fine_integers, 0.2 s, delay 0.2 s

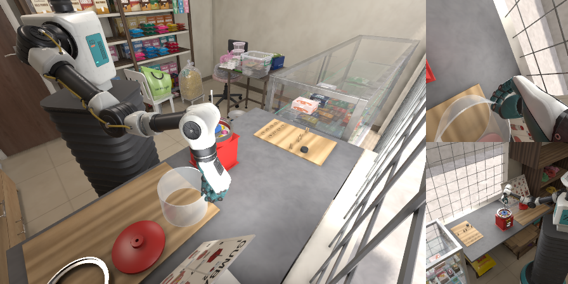R 573 -396 122, -42 -10 -90, 90 -20 -39, 0, tips 15 41 124, 24 55 126, 6 55 125, -10 40 61, -21 40 55. Base. Camera 664 -738 584, -15 78 -61, 99 17 -3
57274,-39558,12232,-22147,-18531,5897,0,1492,4126,12446,2399,5541,12568,580,5503,12508,-1001,4005,6066,-2121,3979,5523,0,0,0

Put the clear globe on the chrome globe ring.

58710,-35995,20718,-21253,-19736,6056,0,1600,5545,11943,2207,4692,12252,543,4916,12233,-998,4124,5677,-2123,4029,5307,9,-2,1
